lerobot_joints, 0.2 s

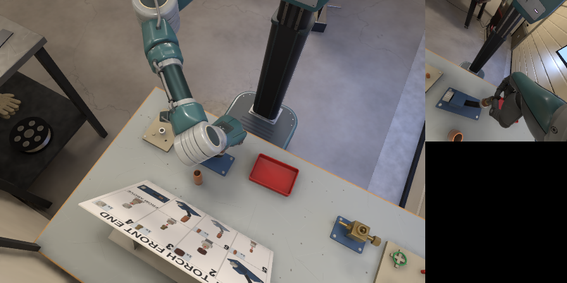R joints 85 9 -95 60 121 -102 -121, 508 36 154, -1 1 -100, -99 12 1, 0, tips 18 35 106, 19 55 109, 6 45 62, -10 42 56, -22 42 51. Torso joints 775. Camera 801 180 863, -36 -21 -91, -50 86 -1
{"j1.pos": 84.8, "j2.pos": 8.8, "j3.pos": -95.1, "j4.pos": 59.6, "j5.pos": 120.6, "j6.pos": -102.1, "j7.pos": -120.9, "grip.pos": 0, "thumb_x.pos": 17.9, "thumb_y.pos": 34.7, "thumb_z.pos": 106.2, "index_x.pos": 18.6, "index_y.pos": 54.9, "index_z.pos": 108.6, "middle_x.pos": 6.1, "middle_y.pos": 44.9, "middle_z.pos": 62.4, "ring_x.pos": -9.9, "ring_y.pos": 42.3, "ring_z.pos": 56.0, "little_x.pos": -21.8, "little_y.pos": 41.6, "little_z.pos": 51.3, "t1.pos": 774.9}

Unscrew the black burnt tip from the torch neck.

{"j1.pos": 85.0, "j2.pos": 8.2, "j3.pos": -95.4, "j4.pos": 59.4, "j5.pos": 119.7, "j6.pos": -102.9, "j7.pos": -122.3, "grip.pos": 0, "thumb_x.pos": 18.2, "thumb_y.pos": 41.3, "thumb_z.pos": 103.1, "index_x.pos": 20.7, "index_y.pos": 45.7, "index_z.pos": 103.2, "middle_x.pos": 6.1, "middle_y.pos": 45.0, "middle_z.pos": 62.3, "ring_x.pos": -10.4, "ring_y.pos": 41.8, "ring_z.pos": 56.5, "little_x.pos": -21.2, "little_y.pos": 40.8, "little_z.pos": 51.6, "t1.pos": 774.9}
